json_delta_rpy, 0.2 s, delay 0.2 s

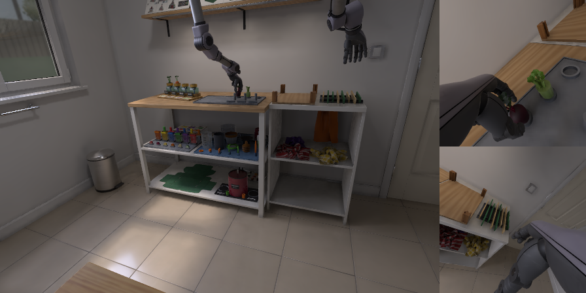R 354 -517 1131, 0 0 -100, 100 0 0, 96, tips 15 -12 123, 26 105 124, 5 106 125, -16 106 122, -40 102 103. L 467 268 919, 0 0 -100, -98 -17 0, 43, tips 15 -18 124, 23 -76 125, 5 -76 125, -11 -40 66, -27 -37 59. Base. Camera -955 -887 1206, 66 65 -37, 68 -73 -6

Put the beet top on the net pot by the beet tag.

{"left": {"position": {"x": -0.2, "y": 0.0, "z": -0.4}, "grip": 0.30, "thumb": {"thumb_x": 0.0, "thumb_y": -2.3, "thumb_z": 0.0}, "index": {"index_x": -0.8, "index_y": 3.8, "index_z": 0.0}, "middle": {"middle_x": 0.0, "middle_y": 3.3, "middle_z": 0.0}}}
